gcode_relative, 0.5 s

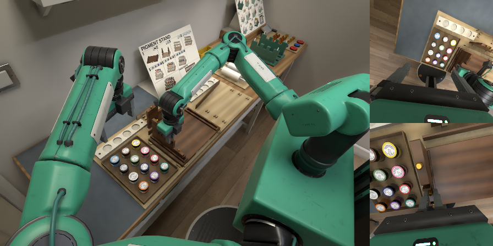R 493 -86 101, 0 0 -100, -19 -98 0, 11. L 561 112 341, 0 0 -100, 0 -100 0, 110. Camera 217 407 832, 27 -62 -74, -87 -48 8

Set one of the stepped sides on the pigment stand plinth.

T1 G91 G1 X0.2 Y-0.3 Z-5.8 A0.0 B0.0 C0.0 S0.0
T2 G91 G1 X-0.4 Y0.1 Z0.1
